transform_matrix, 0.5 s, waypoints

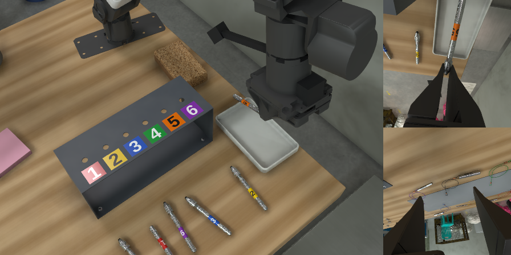R 311 -292 122, 47 4 -88, -3 100 3, 75. L 454 421 106, 20 2 -98, -14 99 -1, 9. Camera 739 170 601, -52 22 -83, 44 90 -3
right matrix: -0.883 -0.027 0.468 0.311 -0.010 0.999 0.040 -0.292 -0.468 0.030 -0.883 0.122; gripper: 0.075
left matrix: -0.969 -0.140 0.203 0.454 -0.138 0.990 0.021 0.421 -0.204 -0.008 -0.979 0.106; gripper: 0.009

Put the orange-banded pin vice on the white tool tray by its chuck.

left matrix: -0.988 -0.151 0.011 0.464 -0.151 0.989 0.003 0.431 -0.011 0.001 -1.000 0.054; gripper: 0.004
